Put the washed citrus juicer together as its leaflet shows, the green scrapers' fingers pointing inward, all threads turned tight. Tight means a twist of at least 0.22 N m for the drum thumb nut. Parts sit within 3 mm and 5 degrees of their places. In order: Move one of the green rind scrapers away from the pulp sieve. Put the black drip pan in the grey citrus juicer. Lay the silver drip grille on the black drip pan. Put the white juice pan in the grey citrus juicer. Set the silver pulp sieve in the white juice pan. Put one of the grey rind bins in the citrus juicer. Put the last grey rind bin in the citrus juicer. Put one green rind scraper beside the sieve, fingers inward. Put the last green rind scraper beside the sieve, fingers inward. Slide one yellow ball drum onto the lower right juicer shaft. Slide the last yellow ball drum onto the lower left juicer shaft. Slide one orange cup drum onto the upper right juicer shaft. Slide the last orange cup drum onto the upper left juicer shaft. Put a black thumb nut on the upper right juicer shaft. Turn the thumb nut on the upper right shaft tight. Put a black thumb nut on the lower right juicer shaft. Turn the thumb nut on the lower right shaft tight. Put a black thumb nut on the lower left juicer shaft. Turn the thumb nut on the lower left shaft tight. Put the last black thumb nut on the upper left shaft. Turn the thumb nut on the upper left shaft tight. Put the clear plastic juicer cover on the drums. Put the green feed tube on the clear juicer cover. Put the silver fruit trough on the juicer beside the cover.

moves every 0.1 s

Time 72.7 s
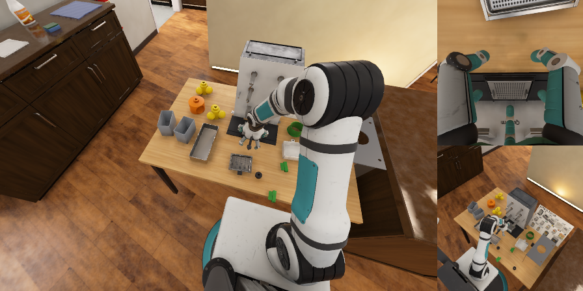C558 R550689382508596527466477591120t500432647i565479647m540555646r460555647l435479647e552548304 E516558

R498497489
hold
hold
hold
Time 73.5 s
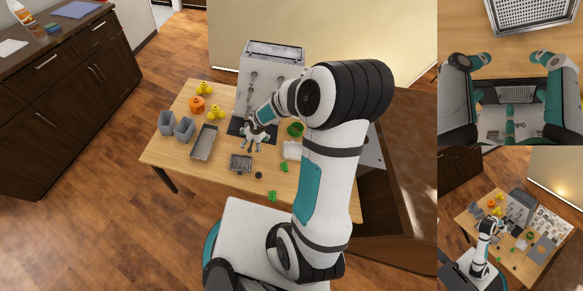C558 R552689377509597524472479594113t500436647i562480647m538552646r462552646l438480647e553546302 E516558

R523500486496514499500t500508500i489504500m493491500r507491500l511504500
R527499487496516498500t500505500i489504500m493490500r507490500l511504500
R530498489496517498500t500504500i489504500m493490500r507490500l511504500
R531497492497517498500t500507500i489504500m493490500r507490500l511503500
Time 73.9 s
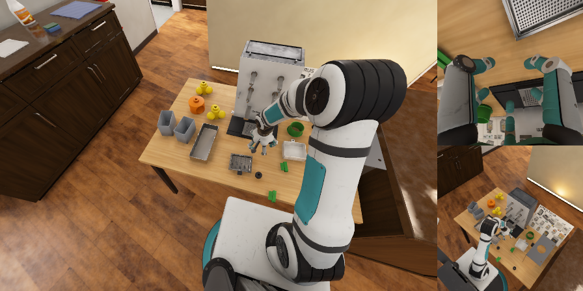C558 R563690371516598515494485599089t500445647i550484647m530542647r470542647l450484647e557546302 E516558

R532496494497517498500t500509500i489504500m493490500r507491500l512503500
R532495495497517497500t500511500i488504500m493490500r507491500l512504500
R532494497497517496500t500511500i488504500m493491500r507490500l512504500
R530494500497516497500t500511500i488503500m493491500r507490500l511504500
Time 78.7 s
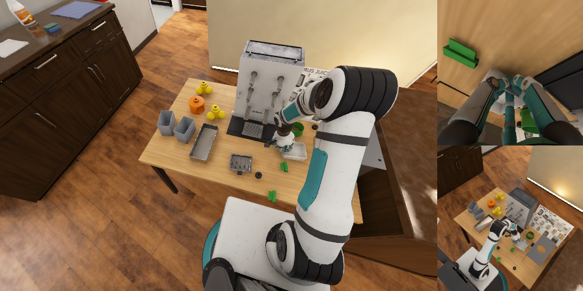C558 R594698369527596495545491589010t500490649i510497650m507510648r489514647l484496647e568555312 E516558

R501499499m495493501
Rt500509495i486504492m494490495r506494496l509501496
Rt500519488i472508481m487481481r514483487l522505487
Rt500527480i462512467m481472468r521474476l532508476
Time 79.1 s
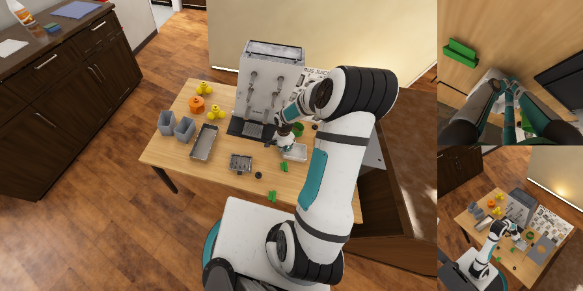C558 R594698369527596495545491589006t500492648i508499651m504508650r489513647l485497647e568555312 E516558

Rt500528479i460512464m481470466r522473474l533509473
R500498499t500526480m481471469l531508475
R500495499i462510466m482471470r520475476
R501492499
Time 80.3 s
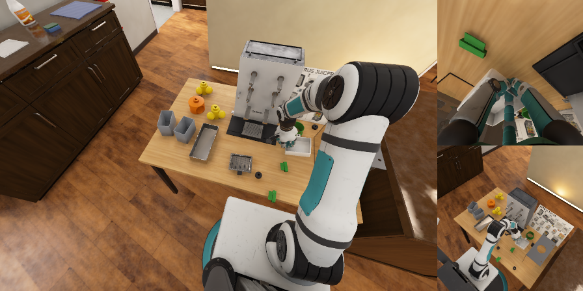C558 R594688369527596496545491589003t500495646i507500649m503509647r490510645l488498645e567550306 E516558

hold
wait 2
R501503499
R501508499
R501513499
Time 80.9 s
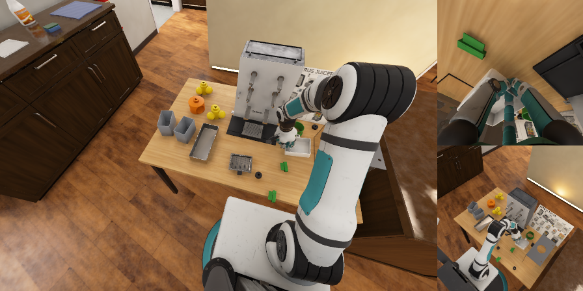C558 R594689369527596495545492589003t500495646i507500649m503509647r490510645l488498645e567551307 E516558

R501516499
R501515499
R500511499
R500507499
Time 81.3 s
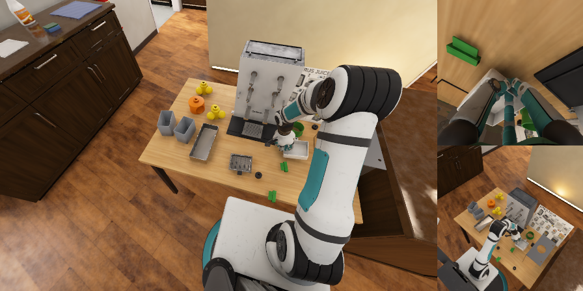C558 R594696369527596495545492589003t500495646i507500649m503509647r490510645l488498645e568554311 E516558

R500504499
hold
hold
R501499499
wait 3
Rt500521484i466508472m484473474r518478479l527506479
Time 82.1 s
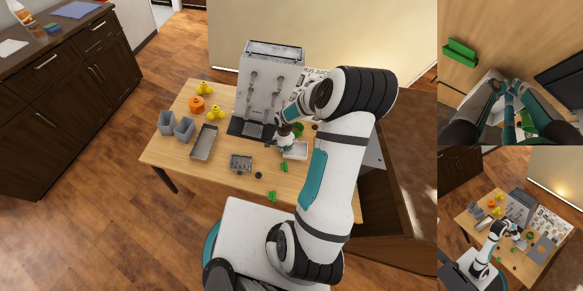C558 R594698369527596495545492589003t500495646i507500649m503509647r490510645l488498645e568555312 E516558

Rt500505493i484503485m494487487r511489490l514502490
Rt500489499i506495496m506503497r500503499l497497499
Rt500483501i517492500m510510500r496509502l491495502
Rt500483502i513495499r496510503l490495503
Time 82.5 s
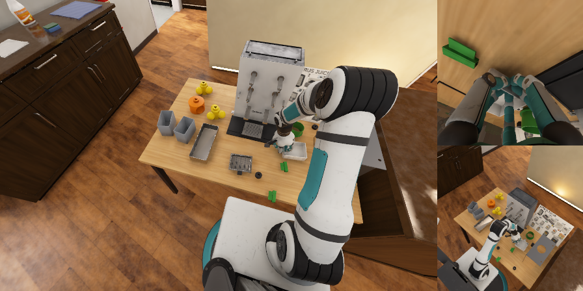C558 R594698369527596495545491589008t500489645i511497647m506508644r489511644l485496644e568555312 E516558

Rt500486502r497509503l491496503
Rt500496500i503499499r499503501l496499501
Rt500501500l500501500
hold
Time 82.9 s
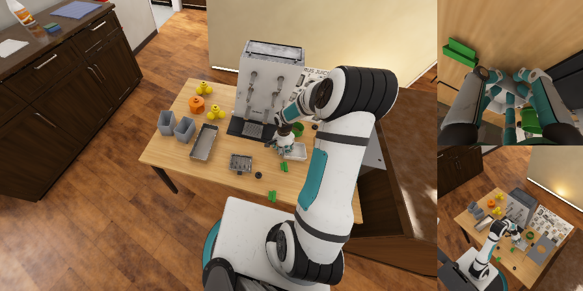C558 R594698369527596495545491589032t500475647i522493647m513518647r486520647l477493647e568555312 E516558

Rt500502500r500499500
Rl501500500
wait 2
R500496499
R499493499
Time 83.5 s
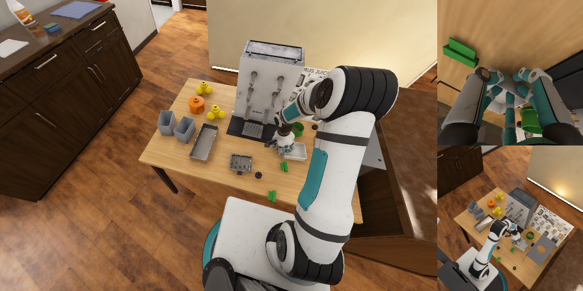C558 R594697369527596495545491589030t500477647i522493647m514518647r486519647l478493647e568555312 E516558

R497488500
R496484500
R495481500
R496481500
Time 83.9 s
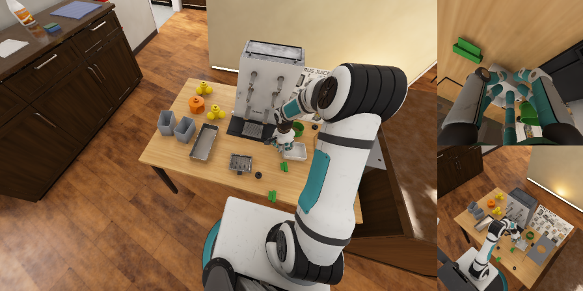C558 R592691369527596496545491589030t500477647i522493647m514518647r486519647l478493647e566551308 E516558

R497484500
R497488499
R498493500
R500497499
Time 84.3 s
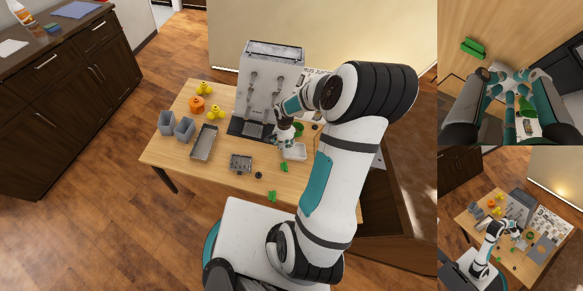C558 R591686369527596496545491589030t500477647i522493647m514518647r486519647l478493647e565549305 E516558

hold
hold
hold
R502504499
R503509499
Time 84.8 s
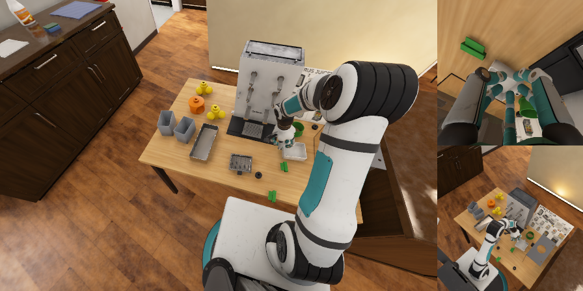C558 R591686369527596495545491589030t500477647i522493647m514518647r486519647l478493647e565549306 E516558

R504514499
R505517499
R505517498
R505515498
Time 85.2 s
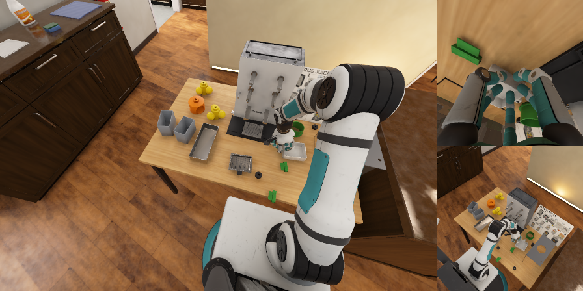C558 R593694369527596495545492589030t500477647i522493647m514518647r486519647l478493647e567553310 E516558

R504511498
R502507499
R501503499
hold
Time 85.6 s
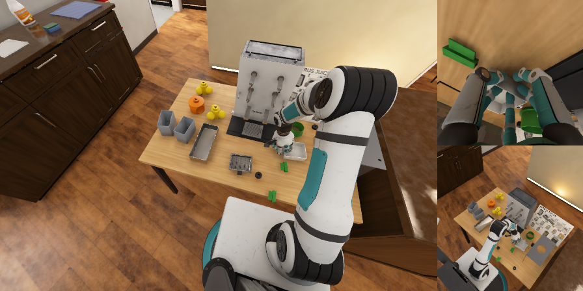C558 R594698369527596495545492589030t500477647i522493647m514518647r486519647l478493647e568555312 E516558

hold
Rt500502500i498501500m499499500r501498500l502501500
Rt500505500i495502500m497496500r503495500l506502500
Rt500505500
Rt500505500i495502500m497496500r504495500l506502500
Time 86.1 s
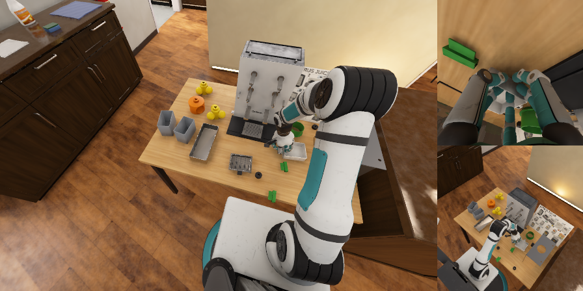C558 R594698369527596495545491589023t500481647i518494647m512516647r488516647l482494647e568555312 E516558

Rt500505500i495502500m497496500r504495500l506502500
Rt500505500i495502500m497496500r504495499l506502499
Rt500505500i495502500m497495500r504495499l507502499
Rt500506500i494502500m496495500r501499499l502500499
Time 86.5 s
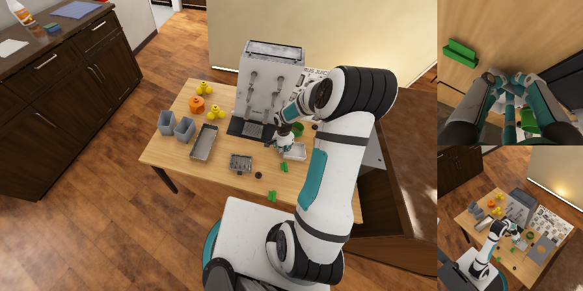C558 R594698369527596495545491589014t500485648i513496647m509512647r491512648l486496648e568555312 E516558

Rt500507499i494501500m496495499
Rt500508499i494502500m495494499
Rt500508499i492503501m494493501
Rt500507498m494493500r502497498l504500498
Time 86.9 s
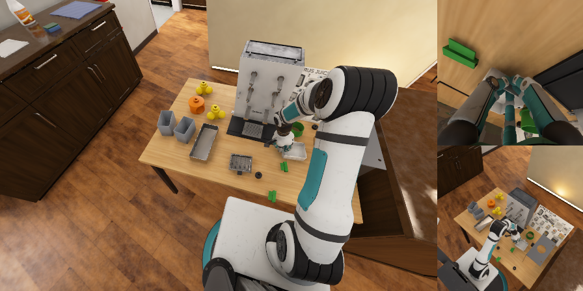C558 R594698369527596495545491589010t500489649i510497650m507509650r490513648l485497648e568555312 E516558

Rt500512492i483505488m490486488r511486491l517504491
Rt500521484i471509473m482476474r518476480l529507480
Rt500527478i464511462m478469463r523470470l537510470
R501496499t500526480i466510467m479470467r522472472l534509472
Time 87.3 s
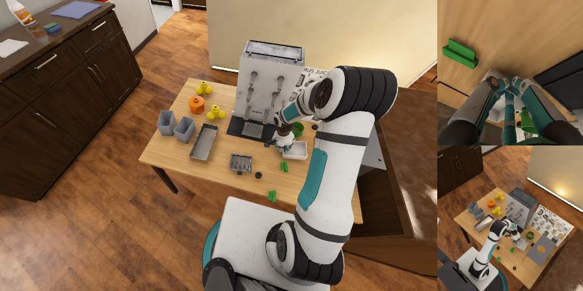C558 R594698369527596495545492589005t500492647i507499647m505508648r492510646l488498646e568555312 E516558

R501493499i467510470m480471469
R500490499t500525482r520474474
R500487499
R500484500
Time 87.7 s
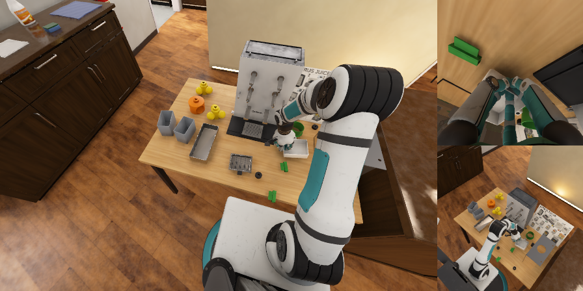C558 R594694369527596496545491589004t500492646i506499647m505508648r492509646l489498646e567553310 E516558

R501484500
R501486499
R500488499
R500493499
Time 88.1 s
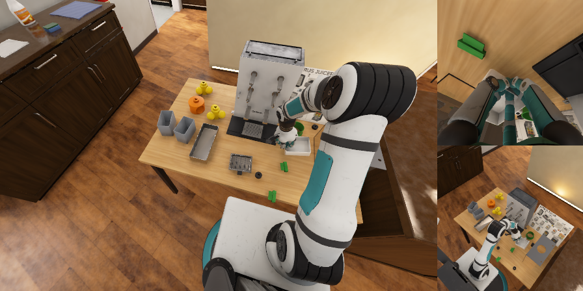C558 R594689369527596496545491589004t500492646i506499647m505508648r492509646l489498646e567550306 E516558

hold
R501499499
hold
hold
R501498501500504500500
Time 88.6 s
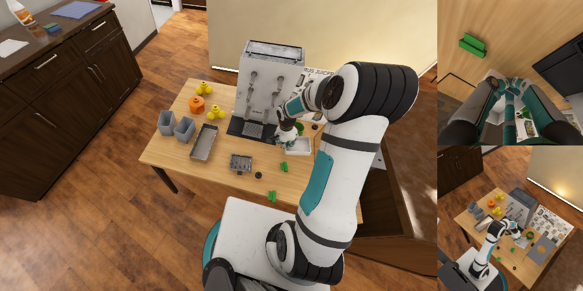C558 R594688369527596495545492589004t500492646i506499647m505508648r492509646l489498646e567550306 E516558

R501497503501510500500
R502496505501516500500
R502496506500520500500
R502495507500522500500
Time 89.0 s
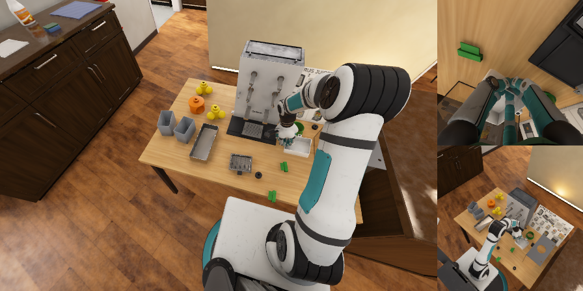C558 R594686372525596489567491574004t500492646i506499647m505508648r492509646l489498646e567552308 E516558

R502495507500522500500
R501496505500518500500
R501497503500512500500
R501497501500506499500
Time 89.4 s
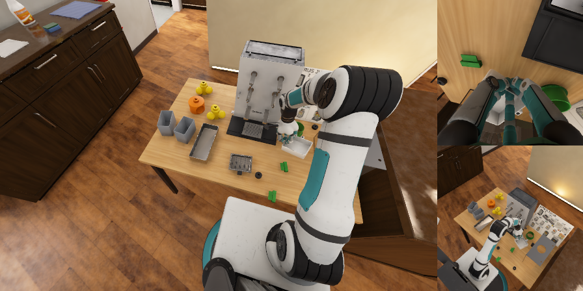C558 R595685374522596483583491556004t500492646i506499647m505508648r492509646l489498646e568554311 E516558

hold
R501499499500500500500
hold
R501500499
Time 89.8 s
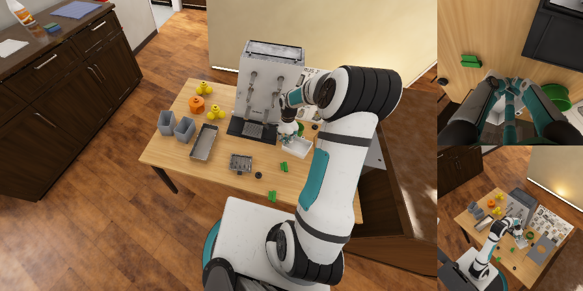C558 R595685374522596483583491555004t500492646i506499647m505508648r492509646l489498646e569555311 E516558

R500503499
R500506500
R500510500
R501514499
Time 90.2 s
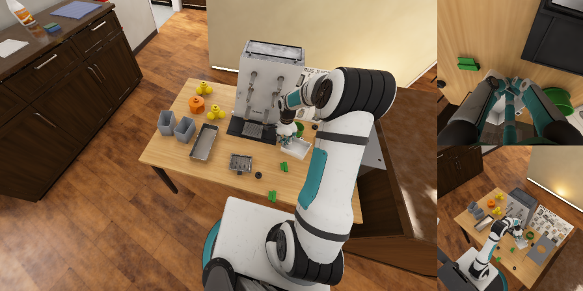C558 R595689374522596483583491555004t500492646i506499647m505508648r492509646l489498646e569556313 E516558

R501516499
R501516499
R500513499500500500500
R500510499
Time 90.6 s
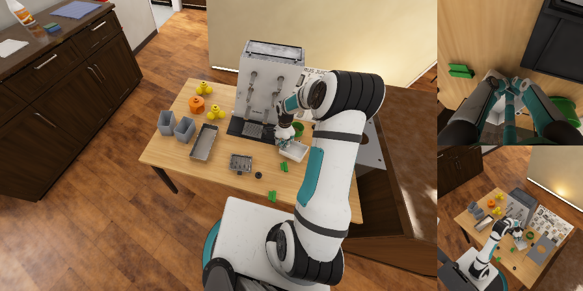C558 R595696374521596483583491555004t500492646i506499647m505508648r492509646l489498646e569560316 E516558

R500506499
R500504499
hold
R501499499
hold
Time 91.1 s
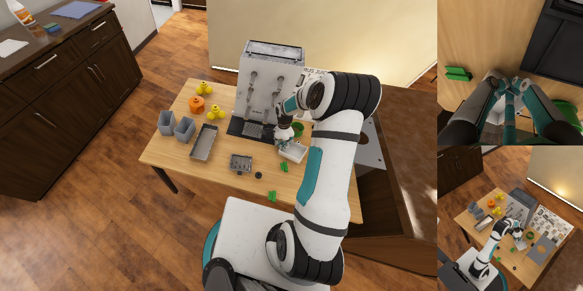C558 R595698374522596483583491555004t500492646i506499647m505508648r492509646l489498646e570562318 E516558

hold
Rt500524482i468509471m480471470l532508474
Rt500516488i478506480m485479479r515481483l523506482
Rt500499497i498500494m497495493r504496495l506500495
Rt500487500i512495499m506508498r496507500l492496500
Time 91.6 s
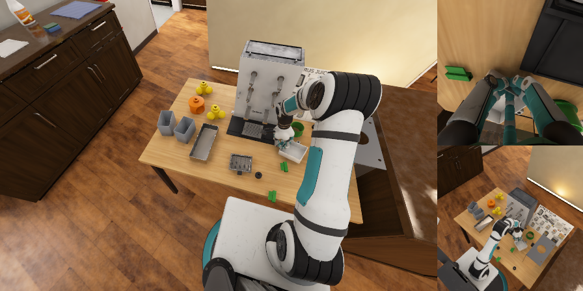C558 R595698374521596483583491555006t500491646i508498646m506508647r492510645l488498646e570562317 E516558

Rt500486501i513495501m507510500r495509501l490495501
Rt500487501r495509501l490495501
Rr497505501l494497501
R500499499500500501500t500499500l499499500
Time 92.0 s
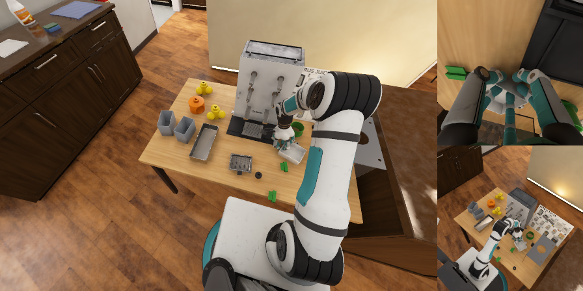C558 R595698374521596483583491555030t500476646i520493647m513518647r487519646l478493646e570562317 E516558

Rt500502500i501500500r500499500l501500500
hold
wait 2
R500496499
R499493498
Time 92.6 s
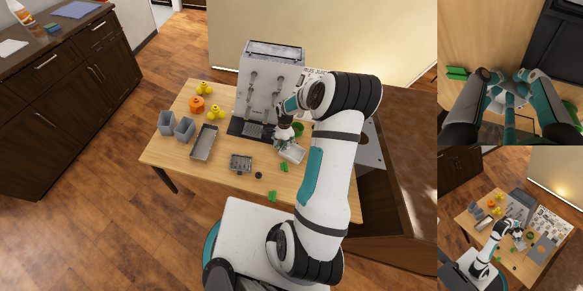C558 R594698374521596483583492555028t500478646i521493647m513518647r487518646l479493646e570561317 E516558

R498488495
R496485492
R495484487
R496485483
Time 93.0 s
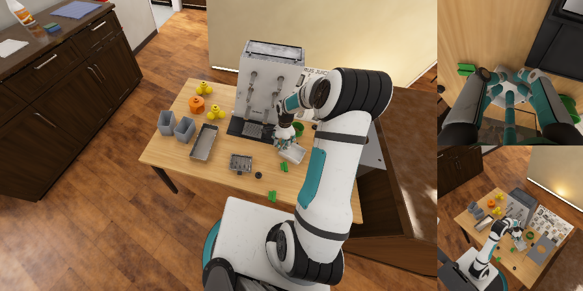C558 R593692371521596483583492555028t500478646i521493647m513518647r487518646l479493646e568556313 E516558

R497488483
R498492485500500501500
R499495491
hold
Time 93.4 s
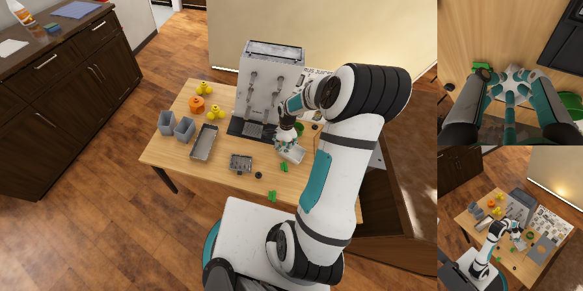C558 R591688365520596483583492555028t500478646i521493647m513518647r487518646l479493646e568552308 E516558

hold
hold
Rt500499501i501500500r500501501l500500501
Rt500490504i513496504m505508503r495508504l488496504
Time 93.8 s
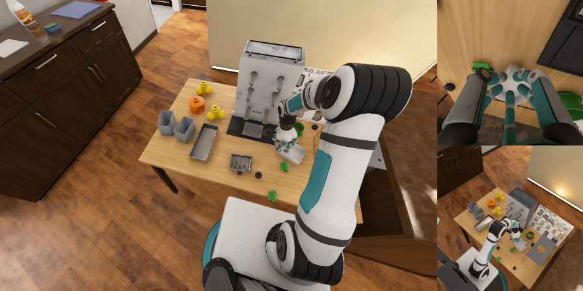C558 R591688365520596483583493555029t500477647i521493647m513518647r486518647l478493647e568552308 E516558

Rt500471507i544486506m518525507r482526507l460487507
Rt500448504i574476493m528539504r469542504l428477495
Rt500448498i574476482m531542498r467545497l429477485
Rt500463494i549484481m525534493r476533493
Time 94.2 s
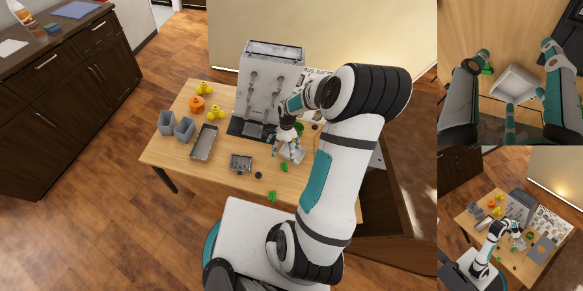C558 R591688365520596483583493555133t500423651i595469643m542558652r456561651l408470644e568552308 E516558

Rt500478494l477493487
Ri509497493l488496491
Rt500495498l491497492
R501499499500499500500t500503500i506498494m499499500r501499500l493498494
